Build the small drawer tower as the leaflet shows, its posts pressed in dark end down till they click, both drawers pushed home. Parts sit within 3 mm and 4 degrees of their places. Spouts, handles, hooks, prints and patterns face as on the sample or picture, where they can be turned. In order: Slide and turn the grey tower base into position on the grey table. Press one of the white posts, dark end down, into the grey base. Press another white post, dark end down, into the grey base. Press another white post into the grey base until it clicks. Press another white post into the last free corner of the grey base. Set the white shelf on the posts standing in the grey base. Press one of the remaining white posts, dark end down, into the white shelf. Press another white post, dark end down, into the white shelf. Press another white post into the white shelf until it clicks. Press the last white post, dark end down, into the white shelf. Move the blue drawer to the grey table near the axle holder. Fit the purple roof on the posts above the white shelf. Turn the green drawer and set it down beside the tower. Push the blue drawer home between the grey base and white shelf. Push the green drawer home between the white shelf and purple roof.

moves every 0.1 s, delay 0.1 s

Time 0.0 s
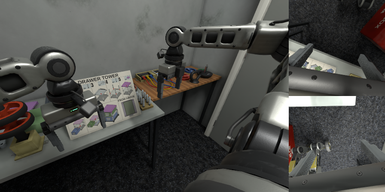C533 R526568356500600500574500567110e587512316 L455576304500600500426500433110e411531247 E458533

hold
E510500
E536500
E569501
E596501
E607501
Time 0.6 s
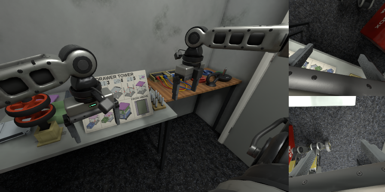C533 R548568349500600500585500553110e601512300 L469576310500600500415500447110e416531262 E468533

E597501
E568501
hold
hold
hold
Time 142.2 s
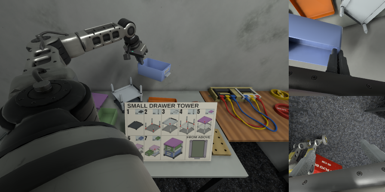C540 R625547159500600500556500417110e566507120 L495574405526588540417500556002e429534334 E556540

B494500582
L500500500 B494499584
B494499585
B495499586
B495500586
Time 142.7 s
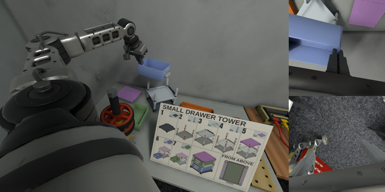C540 R625547159500600500556500417110e566507120 L495574405526588540417500556002e429534334 E556540

B494500586
B494500586
B494499586
B495499584
B495500582
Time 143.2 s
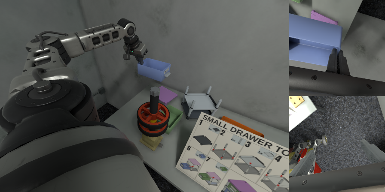C540 R625547159500600500556500417110e566507120 L495574405526588540417500556002e429534334 E556540

B495500580
B495500577
B495499574
B495499570
B495500567
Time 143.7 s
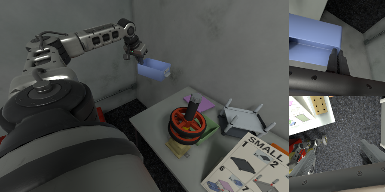C540 R625547159500600500556500417110e566507120 L495574405526588540417500556002e429534334 E556540

B496500563
B496500558
L501499500 B497500553
R500500499 B497500548
L501500500 B497500542
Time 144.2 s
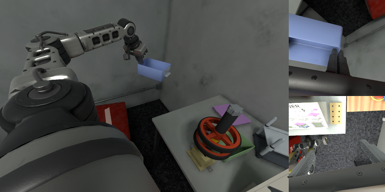C540 R625547159500600500556500417110e566507120 L495574405526588540417500556002e429534334 E556540

B497500537
B498500531
R500500499 B499500525
L501500500 B499500519
B499500513
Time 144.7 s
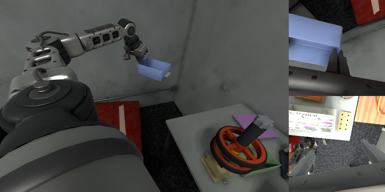C540 R625547159500600500556500417110e566507120 L495574405526588540417500556002e429534334 E556540

R499500499 L501499500 B499500506
hold
hold
hold
hold
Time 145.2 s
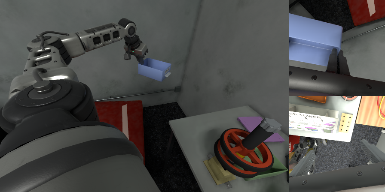C540 R624547159500600500556500417110e566507120 L496574405526588540417500556002e429534334 E556540

R500501500 L500500500
R500505500e500505500 L500504500e500505500
R500512500e500512500 L500512500e500512500
R500519500e500519500 L500520500e500519500
R500525500e500523499 L500525500e499521500
R500525500e500523499 L500525499e499521500
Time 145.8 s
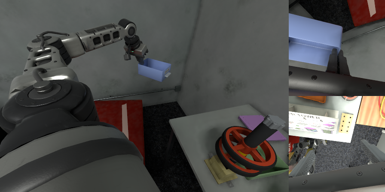C540 R624548159500600500556500417110e566507119 L496574405526588540417500556002e429534334 E556540

R500523500e500521500 L500522500e499520500
R500521500e500520500 L500520500e500521500
R500520500e500520500 L500520500e500521500
R500519499e500520500 L500518500e500520500
R500520499e500520500 L500520500e500520500
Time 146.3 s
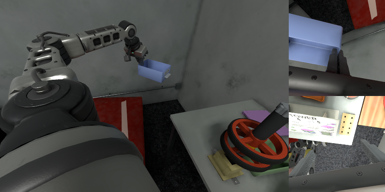C540 R624549159500600500556500417110e566508119 L496576405526588540417500555002e429534334 E556540

R500520500e500520500 L500519500e500520500
R500515500e500518501 L500515500e500519500
R500508500e500512502 L500508499e501515500
hold
hold
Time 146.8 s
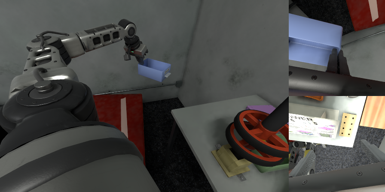C540 R624547159500600500556500417110e566507120 L496574405526588540417500555002e429534334 E556540

hold
hold
hold
L500500500 B505500494
B516500481
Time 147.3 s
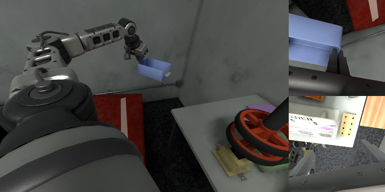C540 R624547159500600500556500417110e566507120 L496574405526588540417500556002e429534334 E556540

R501501500 B530499463
L504501501 B543498448
R501501499 B552497438
L502500500 B557497433
L501500500 B557497432
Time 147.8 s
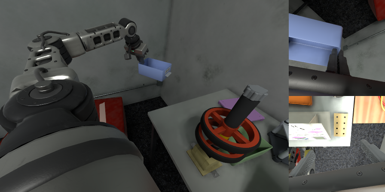C540 R624547158500600500556500417110e565507119 L496574405526588539417500556002e424534331 E556540

B552497437
B544497447
B532498461
R499500500 L498499499 B518499477
L497499499
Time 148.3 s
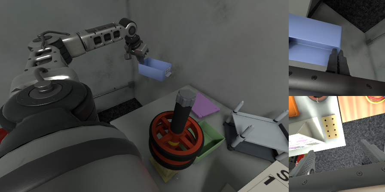C540 R624547159500600500557500417110e565507119 L496574405526588539417499555002e427534333 E556540

R499499500 L496499499
hold
L500500500
hold
hold
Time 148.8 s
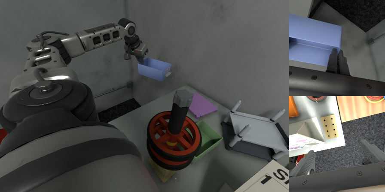C540 R624547159500600500556500417110e566507120 L496574405526588540417500556002e429534334 E556540

E499500
E484500
E455500
E422500
E400500
E397500
E416500
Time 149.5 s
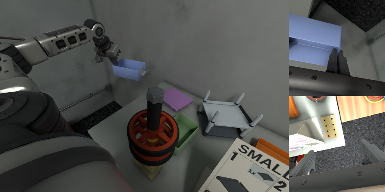C540 R637547193500600500576500435110e591507140 L449574398515588545405500532002e403534312 E541540

E448500
hold
hold
hold
hold
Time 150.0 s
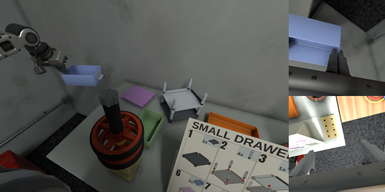C540 R641547234500600500591500460110e612507170 L402574376501588547400500503002e382534280 E524540

hold
hold
L503501498500503500500
L507503495500508500500
L513507490500514500500
L518510487500521500500
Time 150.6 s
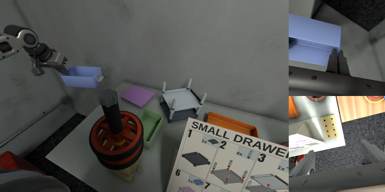C540 R641547235500600500592500460110e612507170 L403575374505588547401499511002e382534279 E524540

L522512484500526499500
L525513482500529499500
L526513480500531500500
L527513480500532500500
L526513480500531500500
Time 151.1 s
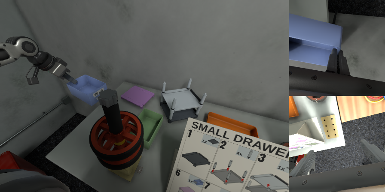C540 R641547235500600500592500460110e612507170 L416581365527588539419499559002e380533275 E524540

L525513480500531500500
L525514479500531500500
L525514479500531500500
L525513479500531500500
L524513478499531500500
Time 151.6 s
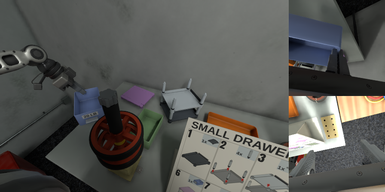C540 R641547235500600500592500460110e612507170 L430589354544588518464499593002e381534276 E524540

L523513478499531500500
L523513479500531500500
L522513479500531500500
L522514478500531500500
L522513479500531500500
